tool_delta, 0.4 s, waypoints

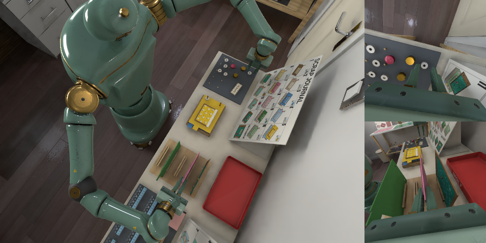R 0 836 15, 45 50 74, 87 -3 -50, 8. L 360 882 571, 0 100 0, 87 0 -49, 28. Base. Camera 920, 0 95 31, 100 0 0

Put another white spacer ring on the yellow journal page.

R500500500499500500492 L499498501501500446500 B500500500
